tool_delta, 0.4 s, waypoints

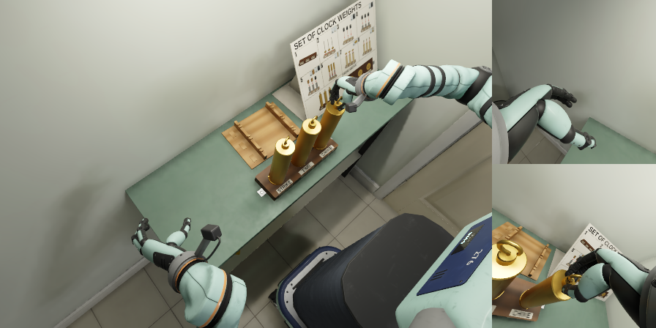R 266 620 508, -1 100 0, -34 0 94, 12, tips 12 26 104, 21 49 105, 5 51 105. L -143 545 147, -7 64 76, 100 0 9, 66, tips 13 0 105, 20 -79 106, 5 -79 105. Base. Camera 866, 2 89 46, 100 -2 0

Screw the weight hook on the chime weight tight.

R499497500501500436507t500496500i499503500m500503500 L500501499500500500501t500500500i500500500m500500500 B500499500
